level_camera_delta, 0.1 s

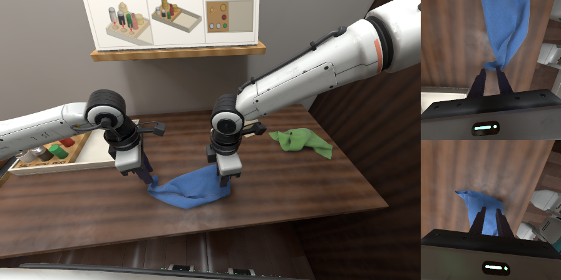R 36 446 230, 1 100 0, 18 0 -98, 30. L -199 441 238, 0 100 0, 30 0 -95, 30. Base. Head 3 49. Camera 1303, 0 75 66, 100 0 0

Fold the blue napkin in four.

R500504500 L500504500 B500500500 E500499
